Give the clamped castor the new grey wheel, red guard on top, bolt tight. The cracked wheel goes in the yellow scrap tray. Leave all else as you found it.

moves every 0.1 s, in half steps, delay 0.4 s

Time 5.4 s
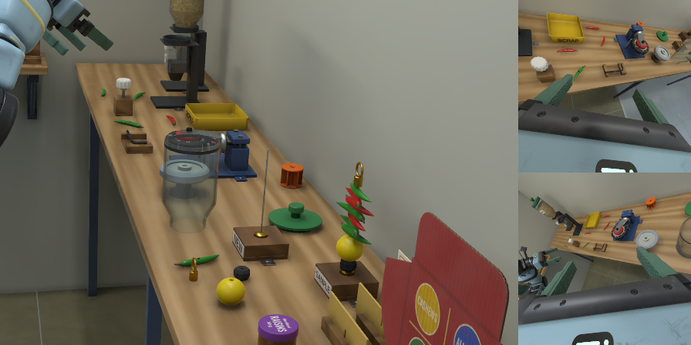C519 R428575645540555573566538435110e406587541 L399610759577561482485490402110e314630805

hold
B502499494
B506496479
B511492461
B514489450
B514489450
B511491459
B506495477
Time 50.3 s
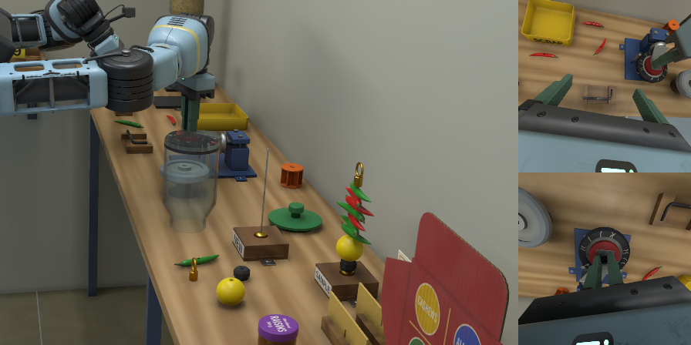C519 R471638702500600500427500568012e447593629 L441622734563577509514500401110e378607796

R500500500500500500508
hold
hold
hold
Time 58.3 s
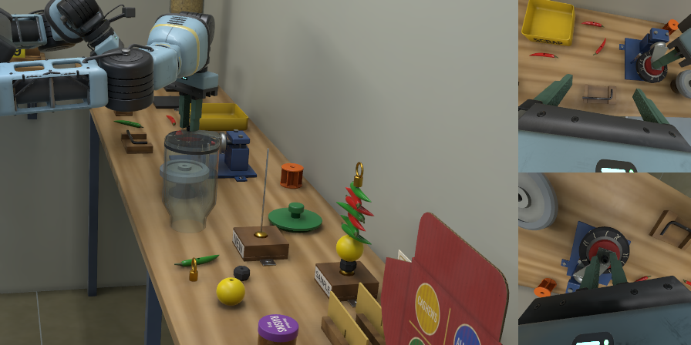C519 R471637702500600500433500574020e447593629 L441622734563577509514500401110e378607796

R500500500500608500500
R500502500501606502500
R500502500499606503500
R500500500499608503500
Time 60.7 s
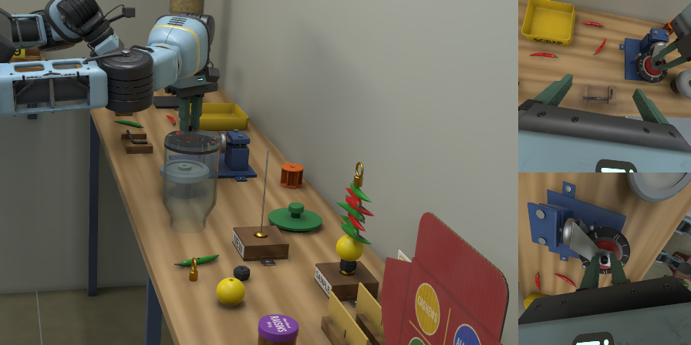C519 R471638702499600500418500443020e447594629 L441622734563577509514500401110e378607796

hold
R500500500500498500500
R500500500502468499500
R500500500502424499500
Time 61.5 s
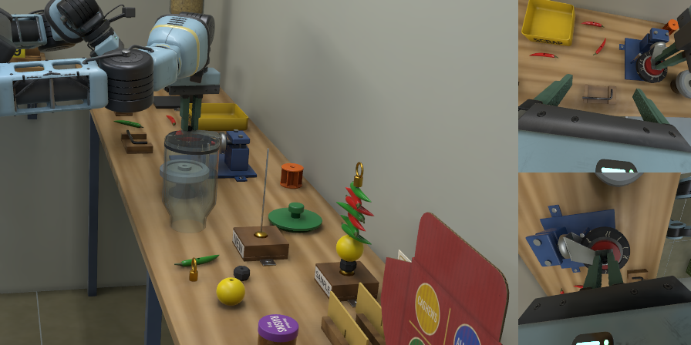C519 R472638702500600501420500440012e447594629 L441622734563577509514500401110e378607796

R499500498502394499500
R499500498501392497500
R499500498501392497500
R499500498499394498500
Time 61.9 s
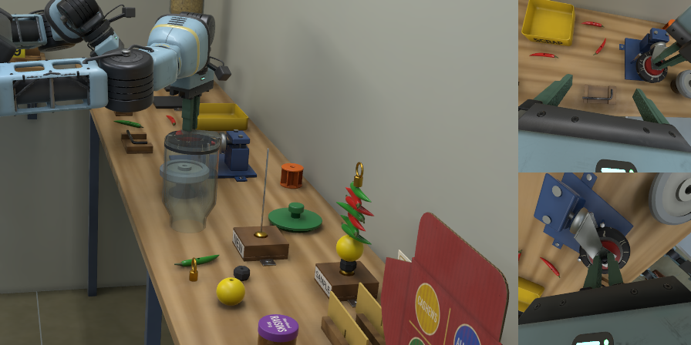C519 R472638702500600500487500401012e447593629 L441622734563577509514500401110e378607796

R499500498499392498500
R499500498499392498500
R499500498502392499500
R499500498502392499500
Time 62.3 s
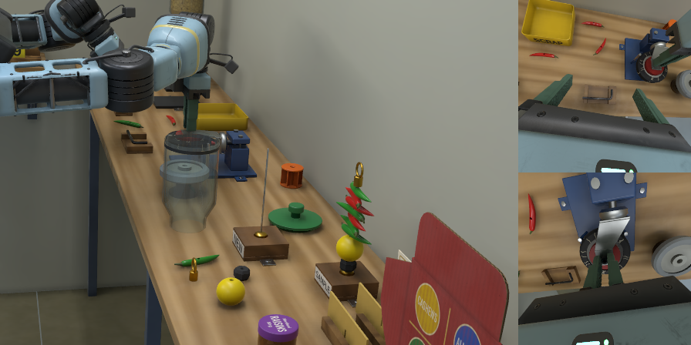C519 R472638702500600500563500422012e447593629 L441622734563577509514500401110e378607796

R499500498499394498500
R501500497499394498500
R501500497499392498500
R501500497501394497500
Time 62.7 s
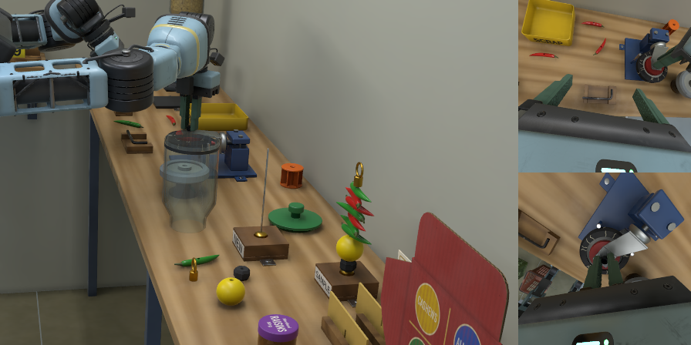C519 R471638702500600501600500493012e447593629 L441622734563577509514500401110e378607796

R501500497501392497500
R501500497501392497500
R501500497499392498500
R500500500499394498500
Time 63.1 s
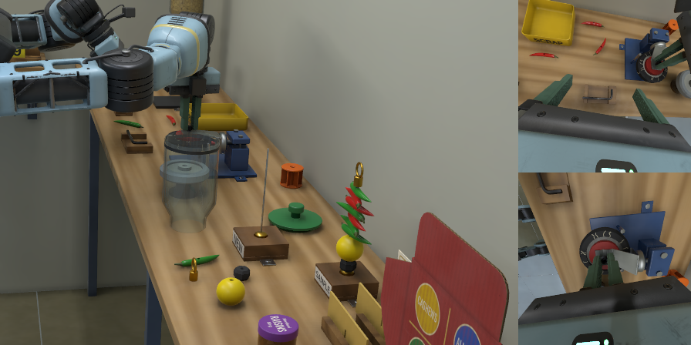C519 R471638702500600500581500559012e447593629 L441622734563577509514500401110e378607796

R500498500499394498500
R500498500501392497500
R500498500501392497500
R500496500502394499500
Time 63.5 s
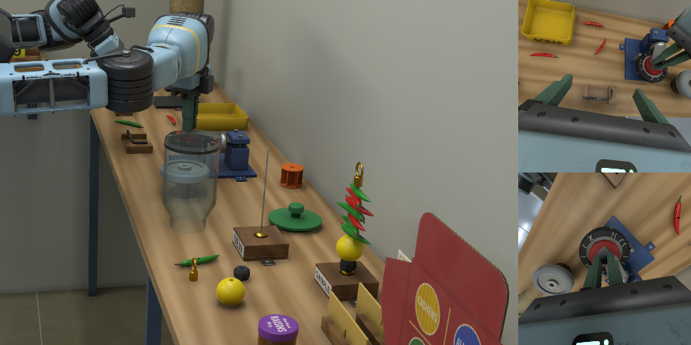C519 R471638702500600500503500600012e447593629 L441622734563577509514500401110e378607795

R500494500500424500500
R500496500500468500500
R500498500
hold
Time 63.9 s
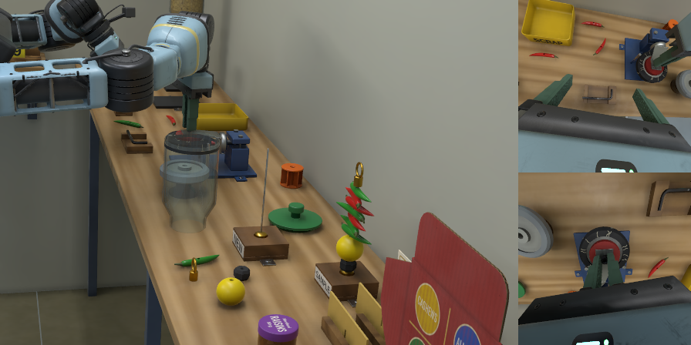C519 R471637702500600501429499571012e447593629 L441622734563577509514500401110e378607795

hold
R500486500
R500472500
R498464501
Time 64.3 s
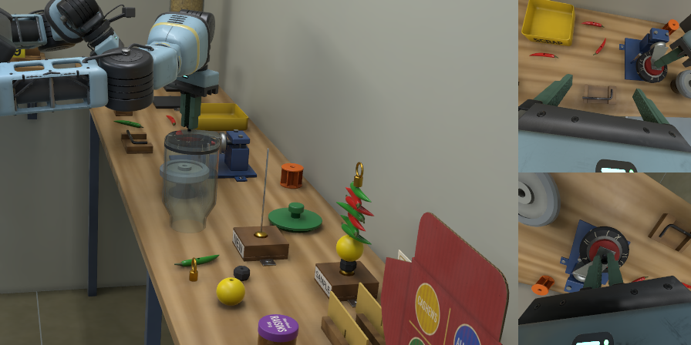C519 R471636702499600501420499560012e447593629 L441622734563577509514500401110e378607796

R498460501
R500452500
R501446497499500498500
R511436483502500495500
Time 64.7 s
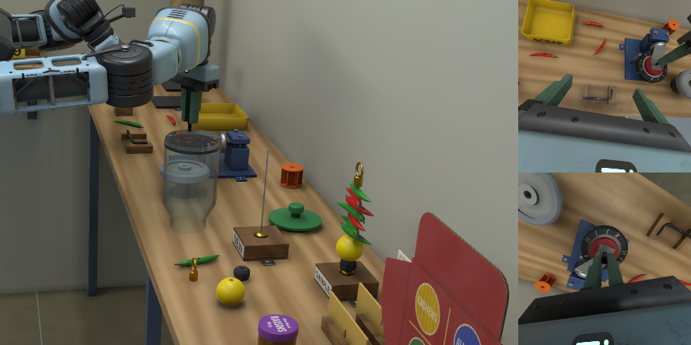C519 R471631702499600501420499560012e447590629 L441622734563577509514500401110e378607796

R522430465502500492500
R539436442504500486500
R549448427506500481500
R554456420506500478500
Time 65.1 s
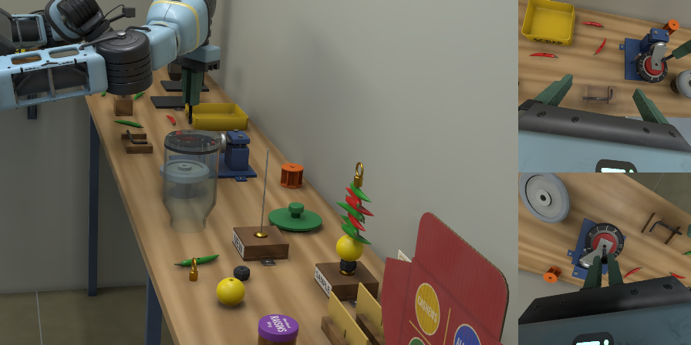C519 R473617699502600501420501561012e446584629 L441622734563577509514500401110e378607796

R555456417505500479500 L503502496
R559458415505500477500 L514508481
R560462414506500474500 L530516463
R564470405508500473500 L541522450
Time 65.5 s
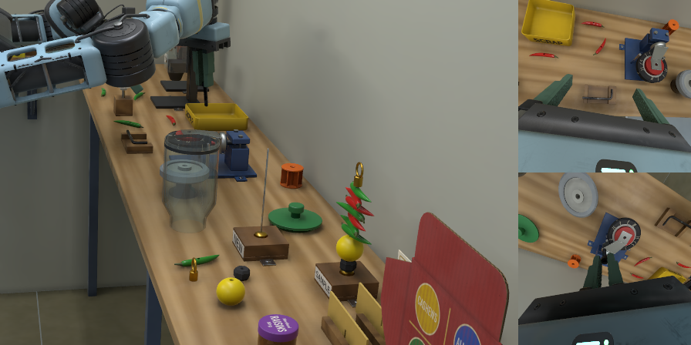C519 R482607686514599505421509560012e448578615 L441622734563577509514500401110e378607796

R567476402508502473500 L544524444
R569484401509502470500 L544522444
R565490407508500468500 L544522444
R553496423506500474500e478504423 L544524444
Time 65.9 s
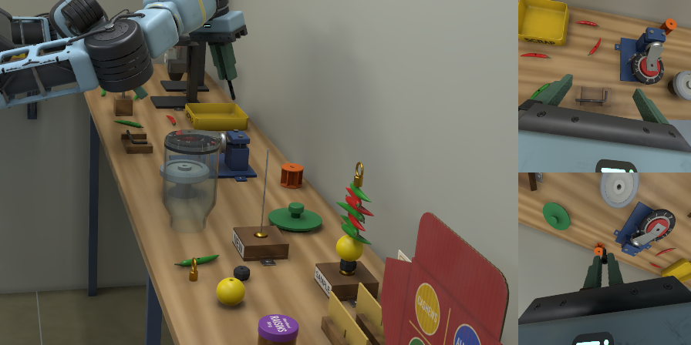C519 R497598664535593510424522561012e447577596 L448625725563577509514500401110e385609790

R536498446504500482500e473474442 L544524444499500498500
R519496472e480474468 L542522447
R505496493501500497500e492488490 L539520451
L532518459
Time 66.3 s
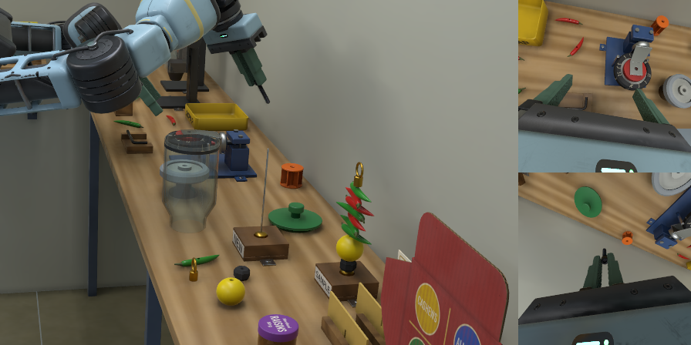C519 R510597645553584514430534563012e444579577 L458631712563577509514500401110e396611778

L525514470
L512506484
R500500500
L500500500
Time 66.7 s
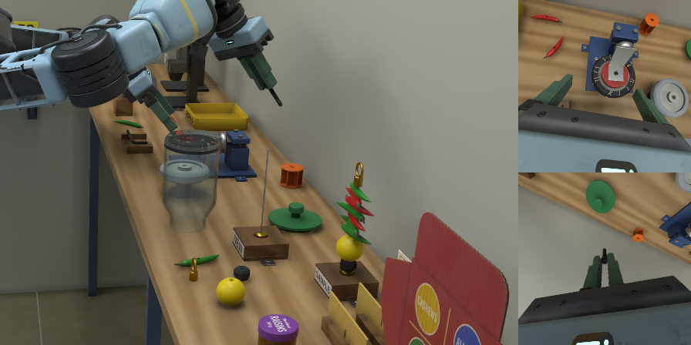C519 R511596643555582515431535563012e441576573 L465635703563577509514500401110e403613768

hold
hold
L510512501
L520524503
L526532502
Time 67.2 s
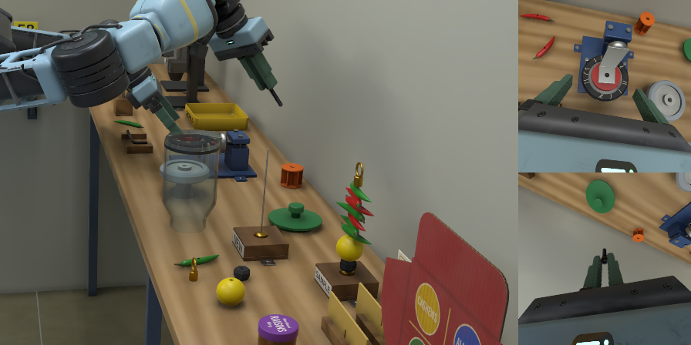C519 R512596643555582515431535563012e441576573 L467635701564577509514500401110e404614766

L526530502
L521524500
L514518501
L507510501500502500500
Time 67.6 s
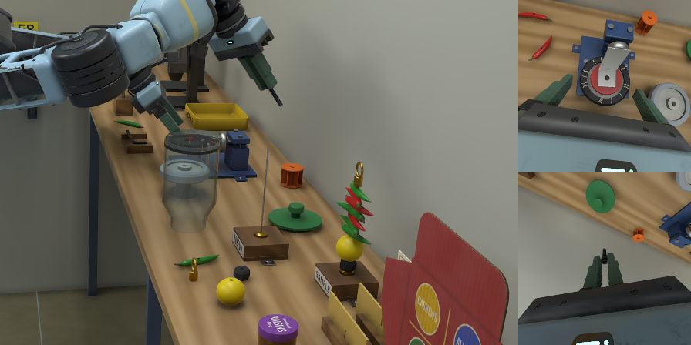C519 R511596643555582515431535563012e441576573 L470640701563577509514500401110e404616765

hold
hold
L500500500500500500460
L501500502500500500460
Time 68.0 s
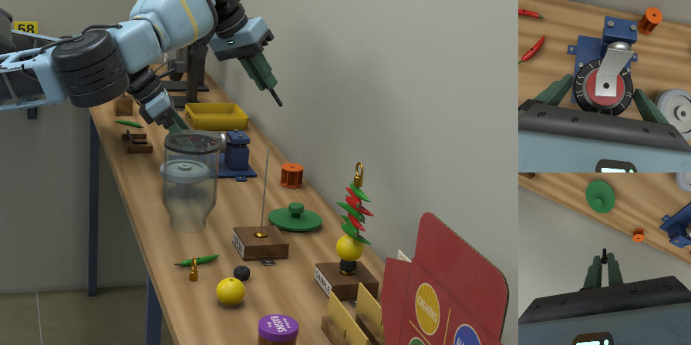C519 R512596643555582515431535563012e441576573 L474644701564577509513500401110e404617765

L500500500500500500460
L500500500500500500490
L500500500500500500490
L500500500500500500490
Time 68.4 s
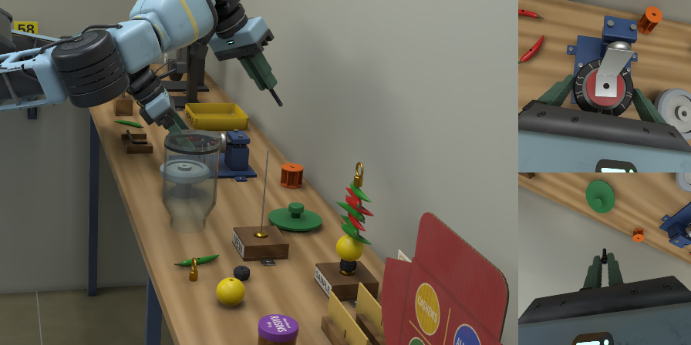C519 R511596643555582515431535563012e441576573 L474644701564577509513500401099e404617765

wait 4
L490500499e498496505
L481498494e498496505
L475498491e497500504
L472498490e497502504
L466500491
L460500490
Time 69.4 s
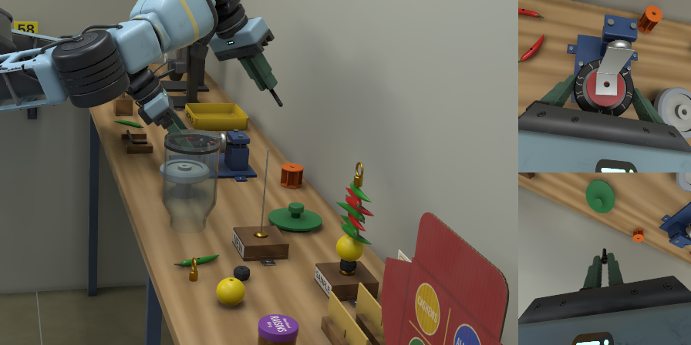C519 R512596643555582515431535563012e441576573 L471644701564577509513500401098e404617765

L458498486
L459498488
L466498489e501494502
L476500493e502486504
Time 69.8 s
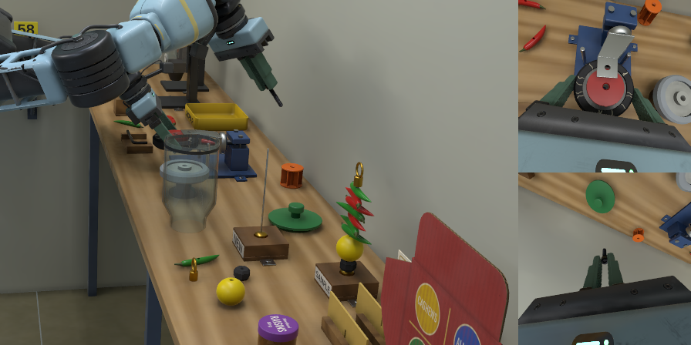C519 R512596643555582515431535563012e441576573 L464644699564577508513500401098e403618766

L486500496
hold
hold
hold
